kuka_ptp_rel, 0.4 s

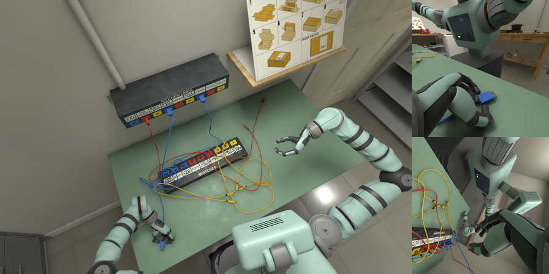R joints 105 111 -67 109 -33 87 15, 453 -250 1076, 56 66 -50, -77 64 0, 23, tips 12 21 105, 18 57 105, 3 57 105. L joints 117 81 -122 104 -73 113 64, 356 320 811, -61 36 -71, 50 87 1, 17, tips 14 -19 91, 14 -60 92, 5 -37 62. Torso joints 104. Base. Camera 256 128 1806, 43 -17 -88, -43 -90 -3

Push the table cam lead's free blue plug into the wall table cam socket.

R: GRIP(23.6)
L: PTP_REL {A1 -0.36, A2 3.69, A3 0.59, A4 1.42, A5 1.87, A6 -2.36, A7 2.33}
L: GRIP(17.2)
